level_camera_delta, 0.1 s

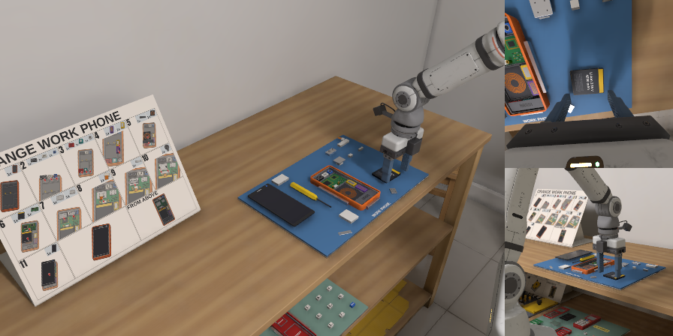R 376 741 1036, 0 100 0, 77 0 63, 70. Camera 775, 0 58 82, 100 0 0

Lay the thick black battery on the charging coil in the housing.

R500506500500501500500
